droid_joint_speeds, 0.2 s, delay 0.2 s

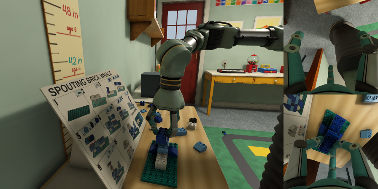R joints 94 14 -110 71 -108 87 48, 594 -81 87, 4 -3 -100, -95 30 -5, 23, tips 0 -29 146, 7 13 140, -7 13 141. L joints 106 31 -71 124 -110 131 -33, 345 113 325, 0 0 -100, 10 -100 0, 142, tips 0 82 147, 71 -41 147, -71 -41 147. Torso joints 318. Base. Camera 676 350 334, -1 -96 -27, -100 1 0

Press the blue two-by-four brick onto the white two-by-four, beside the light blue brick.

[-0.06, -0.12, 0.00, -0.18, 0.02, -0.01, -0.08, 0.94, 0.000, 0.000, 0.000, 0.000, 0.000, 0.000, 0.000, 0.000, 0.000, 0.00, 0.00, 0.00, 0.00, 0.00, 0.00, 0.00, 0.00, 0.000, 0.000, 0.000, 0.000, 0.000, 0.000, 0.000, 0.000, 0.000, 0.000, 0.000, 0.000, 0.00]
